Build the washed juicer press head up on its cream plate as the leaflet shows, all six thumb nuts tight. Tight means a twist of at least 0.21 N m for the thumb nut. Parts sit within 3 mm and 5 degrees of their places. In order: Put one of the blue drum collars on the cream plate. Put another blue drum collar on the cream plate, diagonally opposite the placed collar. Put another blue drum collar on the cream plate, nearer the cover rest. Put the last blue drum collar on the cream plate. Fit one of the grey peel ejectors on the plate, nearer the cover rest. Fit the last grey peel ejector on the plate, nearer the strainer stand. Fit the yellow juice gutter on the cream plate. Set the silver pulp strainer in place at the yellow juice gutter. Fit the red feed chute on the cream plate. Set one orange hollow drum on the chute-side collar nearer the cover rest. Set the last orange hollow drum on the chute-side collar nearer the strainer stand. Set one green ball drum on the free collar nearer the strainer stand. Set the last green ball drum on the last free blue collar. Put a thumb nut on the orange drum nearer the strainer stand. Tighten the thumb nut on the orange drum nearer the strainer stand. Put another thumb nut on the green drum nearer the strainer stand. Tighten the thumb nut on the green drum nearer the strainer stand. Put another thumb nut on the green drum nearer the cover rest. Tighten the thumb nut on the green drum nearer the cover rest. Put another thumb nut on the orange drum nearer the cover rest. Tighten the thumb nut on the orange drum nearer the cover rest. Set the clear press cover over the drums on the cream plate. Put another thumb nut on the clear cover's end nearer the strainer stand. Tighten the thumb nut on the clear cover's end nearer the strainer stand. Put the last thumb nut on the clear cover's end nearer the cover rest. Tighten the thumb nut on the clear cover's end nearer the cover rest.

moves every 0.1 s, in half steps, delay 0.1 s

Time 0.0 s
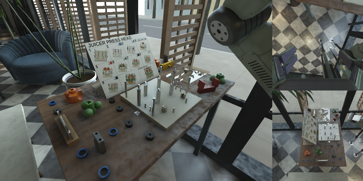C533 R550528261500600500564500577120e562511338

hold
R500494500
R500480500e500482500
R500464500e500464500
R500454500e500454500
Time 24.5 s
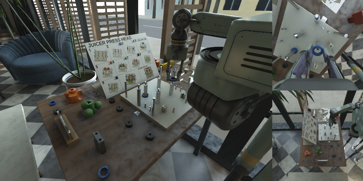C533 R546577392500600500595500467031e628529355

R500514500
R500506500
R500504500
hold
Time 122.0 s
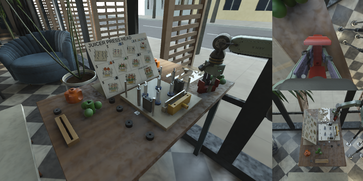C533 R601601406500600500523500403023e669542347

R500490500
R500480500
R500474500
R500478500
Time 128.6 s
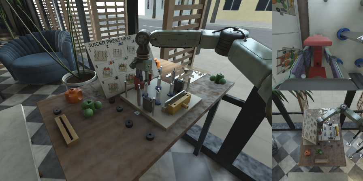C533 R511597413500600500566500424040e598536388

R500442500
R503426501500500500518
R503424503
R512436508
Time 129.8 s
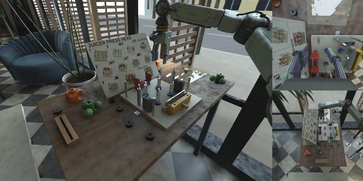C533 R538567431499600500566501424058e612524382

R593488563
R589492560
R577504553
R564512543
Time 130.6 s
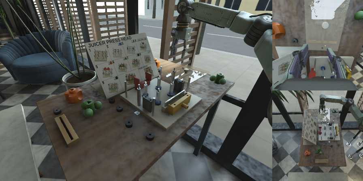C533 R567568450499600500566500425058e621526381

R500500500
hold
B501500500
B508498500
B520494500
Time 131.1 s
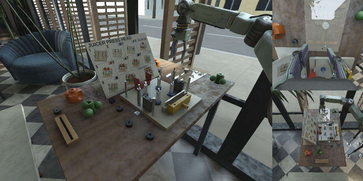C533 R567568451500600500566501424058e622526381

B534490500
B546487500
B554485500
B557484500
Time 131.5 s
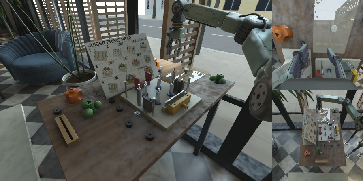C533 R561568463500600501566501424058e616526393

B556485500
R500500500 B551486500
B542488500
B530492500
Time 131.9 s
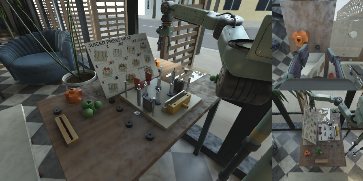C533 R550569486500600500566500424058e605526416

B515496500
hold
R501496497500500500500
hold
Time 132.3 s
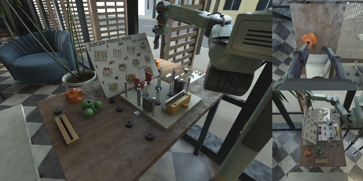C533 R546569494500600500566500424058e601526424

hold
hold
hold
R495508504
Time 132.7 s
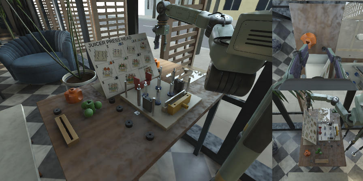C533 R547568493500600500566500424058e601526423

R488518512
R480534524
R475546531
R472548530
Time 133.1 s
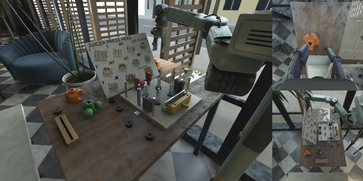C533 R544574497500600500566500424058e598528425

R476544529
R483536521
R489530514
R494522507
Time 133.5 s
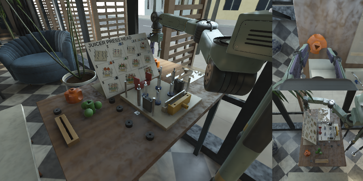C533 R539583502500600499566500424058e590533428

R499512503
R500504500
hold
hold
hold
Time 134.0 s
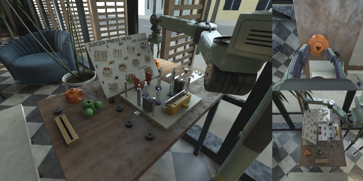C533 R538585503500600500566500424058e589535429

hold
R501500497
hold
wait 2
R501508497500500500492
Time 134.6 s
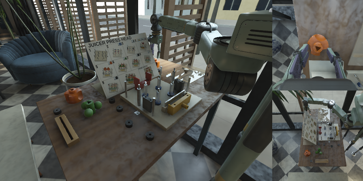C533 R539585503500600500566500424058e590535429

R501518497
R502528499
R502530499
R501524497
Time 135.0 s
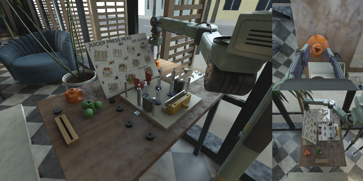C533 R539589502500600500565500424050e591537429

R501514497
hold
hold
hold
R500500500500500500475
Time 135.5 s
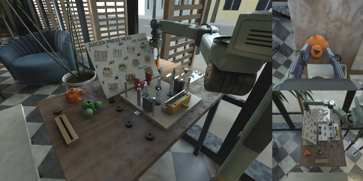C533 R539592502500600500566500424050e592538429

hold
hold
hold
hold
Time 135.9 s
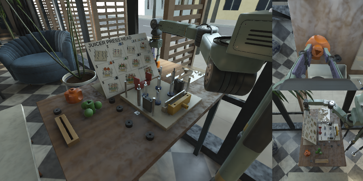C533 R539592502500600500566500424035e592538429

hold
hold
hold
R501498502
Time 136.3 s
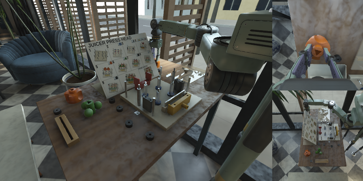C533 R539592502500600500566500424035e592538429

R501492502
R500484500
R499476498
R499476498
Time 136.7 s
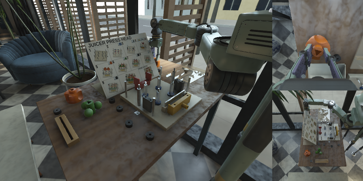C533 R539590502500600500566500424035e592538429

R500480500
R500488500
hold
hold
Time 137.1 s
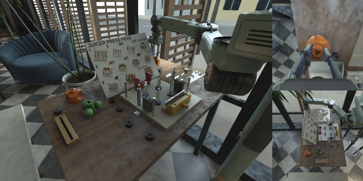C533 R539587502500600500565500424035e591536428

hold
R503488497
R508474488500496500500
R519462465500492500500
R533460443500486500500
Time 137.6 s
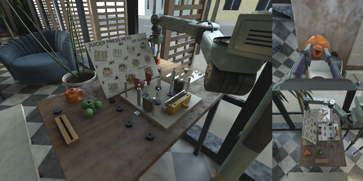C533 R540584501500600500566500425035e592534428

R542458424498482501500
R546458413498480501500
R545458407498478501500
R541460402497476499500
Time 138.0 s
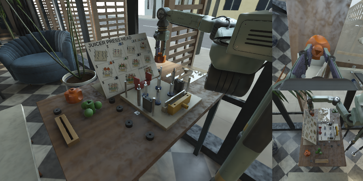C533 R548576486500600501575501434034e610529421

R532464402497476499500
R526466398497476499500
R515464394496474500500
R504466393496474500500
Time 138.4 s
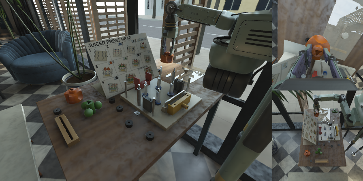C533 R555568464500600501586501448034e626525410

R490470397497474499500
R477472398498474501500
R468474400498476501500
R459480406497478499500
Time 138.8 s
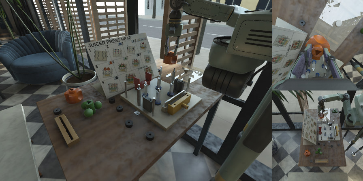C533 R553561442500600501594501466034e632523403

R455484415497478499500
R453488422498480501500
R455492430498482501500
R457496440498484501500
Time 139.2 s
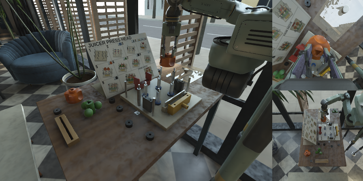C533 R544558423500600501598500482034e630520404

R461502448498486501500e475486513
R467506456498488501500e479488512
R472512462498490501500e482494513
R479518474498494501500
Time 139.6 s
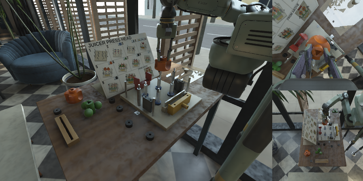C533 R536558411500600500600500492034e624517407

R488520483500496500500
R494520492
R498516496
R500510500
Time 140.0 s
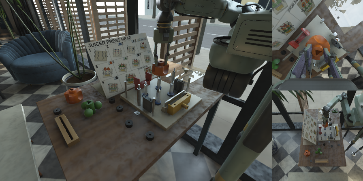C533 R533562407500600500600500495034e622517409

R501504502
hold
R500500500
hold
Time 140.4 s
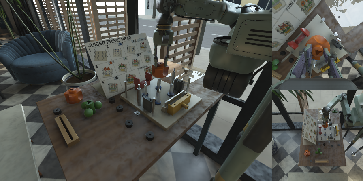C533 R533564407500600500600500495034e622518410

hold
R500506500
R500514500
R500518500
R500520500
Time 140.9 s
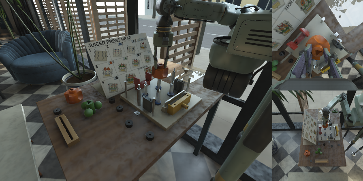C533 R533566407500600500600500495034e622519410

R499516498
R500512500499500503500
R500510500
R502510499
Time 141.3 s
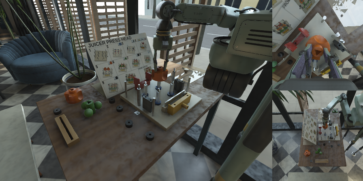C533 R533570407499600500600501495034e623521410

R502508499
R500506500
R500504500
hold
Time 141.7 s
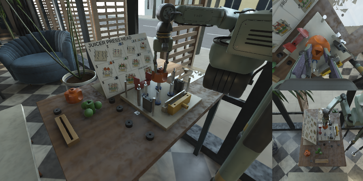C533 R533572407499600500600501495034e623522411

hold
hold
R500504500
R500514500
R500526500
